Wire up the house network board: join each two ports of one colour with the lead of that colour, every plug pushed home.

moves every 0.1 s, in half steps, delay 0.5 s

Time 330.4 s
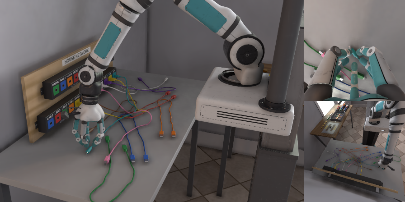C526 R442675516497599488525512596030t500477647i521493647m514519647r487519646l478493647e503530522

Rt500499500
hold
hold
Rt500501500i496501500m498498501r502498501l504501500
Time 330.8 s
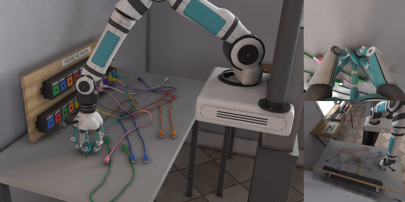C526 R441678515498600494525506597030t500477647i521493647m514519647r487519646l478493647e501532520

Rt500501500i495502500m497496501r502497501l505502500
R503498501i494502500m497496500r503496500l505502500
Ri494502500m497495500r503495500l506502500
Ri494502500m496495500r504495500l506502500
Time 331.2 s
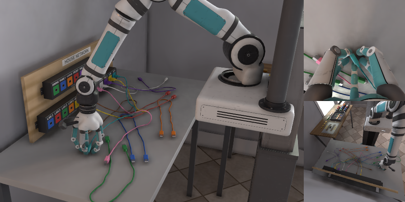C526 R441679515498600494525506597030t500477647i521493647m513518646r487519646l478493647e501532520

Ri494502500m497495500r503495500l506502500
Ri494502499m500499499r500500499l506502499
Ri497501499m498498499r501498499l503501499
Rt500505498i494502496m495494496r505494496l507502496
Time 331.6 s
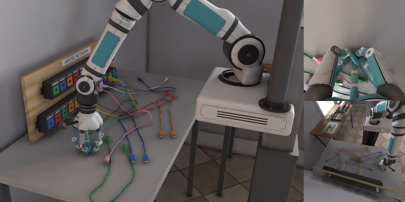C526 R441678515498600494525506597025t500477647i517494647m511515647r488516647l483494647e501532520

R503500501t500507497i491502494m493491495r507491495l509503494
hold
R502500499r506493496l509502495
Rm495494496r505494496
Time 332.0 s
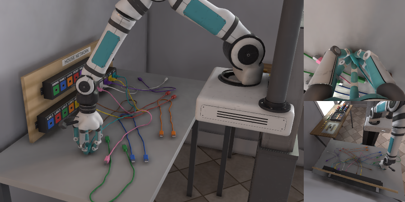C526 R441678515498600494525506597022t500477647i512496648m510513648r490514647l487496648e501532520

hold
hold
hold
R505496504483500503500t500503499i496501498m497497498r503497498l505500498
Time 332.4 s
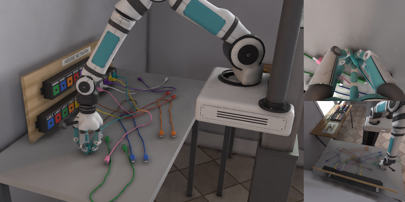C526 R441679515498600494525506597017t500478646i512497647m509511647r491511646l487497647e501532520

R507496508465500508500t500499500i499500500m500499500r500500501l501500500
R504494511458500512500i501500500m500501500r500501500l499500500
R504494511457500513500m501501500r499501500
R504496511457500513500t500500499i501500499m500501499r499501499l499500499
R504496511457500513500t500499500m500501500r499501500
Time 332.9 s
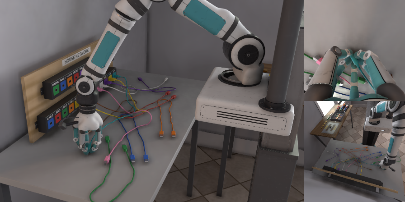C526 R441679514498600493525508597017t500479646i512497646m508511647r491511646l487497647e501532522

R502496508468500509500t500499500m500501500r500501500
hold
hold
Rt500501500
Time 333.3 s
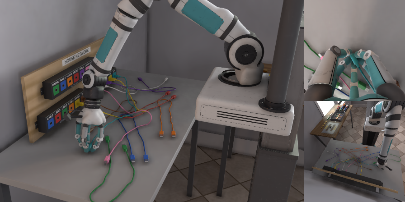C526 R442678516491592463523538589020t500477647i513497647m510512647r490512647l486497647e501533533

Rt500502500
R504498503498500501500t500503500i498500501m498498500r502498500l503500500
R503498505492500502500t500505500i496500501m496496500r504496500l505500500
R504500507490500503500t500503500
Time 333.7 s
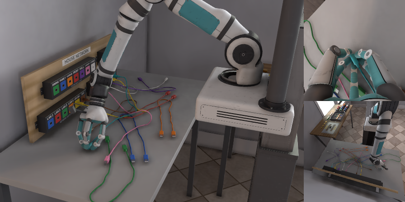C526 R442677516486584447521555581021t500476646i514496646m510513647r490513647l485496646e501536538

R504500507t500502499i496501498m497497498r503497498l504500498
R505500504t500510494i485504490m491488490r509488491l514504491
Rt500518489i476508481m485480482r515480482l524507482
Rt500521487i472509477m483477479r516478479l528509478
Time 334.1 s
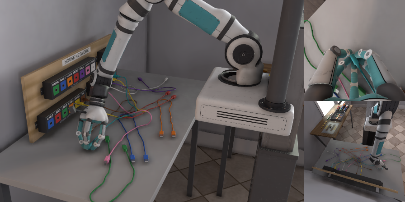C526 R442677516486583446521556580020t500478647i514496647m510512647r490513647l486496647e500537539

Ri473508479m486479482r515479481l528508479
R501496502t500518489i474507480m486479481r513481483l527507479
R501488502502500499500t500516491i474506480r514482483l527506480
R502480499504500500500
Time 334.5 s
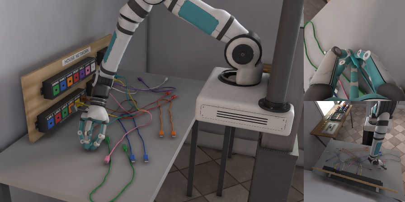C526 R442677517485581443520559578014t500480646i511497646m507510646r493510646l488497646e500538541

R503472498506500499500
R502468499508500498500
R502472499506500499500
R503482501504500500500
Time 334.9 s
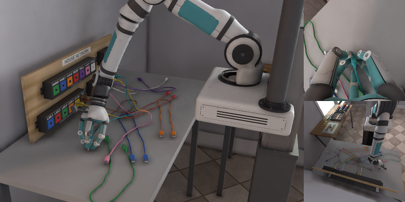C526 R442677518485581443521559578007t500483644i511498645m504507644r494507643l489498645e501537541

R501490502
hold
hold
hold
